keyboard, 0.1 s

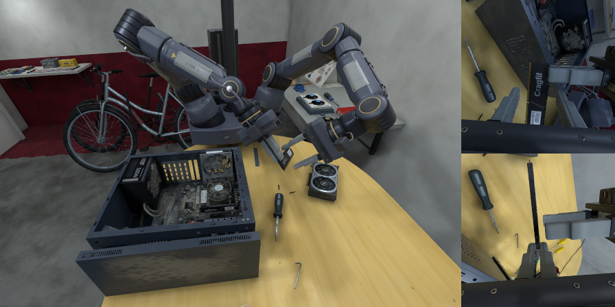R 116 367 493, 54 74 -41, 73 -65 -20, 5. L 160 377 506, -73 65 20, -52 -73 44, 54. Base. Camera 633, -3 58 81, 100 5 0

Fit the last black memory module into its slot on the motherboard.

R> x5 L> d8 r7 s2
